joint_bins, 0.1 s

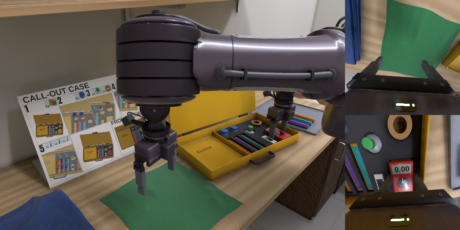R joints 75 81 -111 117 -58 -18 142, 316 -354 809, 0 0 -100, -35 -94 0, 55. L joints 99 51 -115 106 -71 0 143, 453 244 906, 0 0 -100, 0 -100 0, 110. Torso joints 761. Base. Camera 80 684 1365, 53 -72 -44, -80 -59 0

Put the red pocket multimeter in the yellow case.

128 128 128 127 128 128 128 152 128 128 128 128 128 128 128 255 128 128 128 128
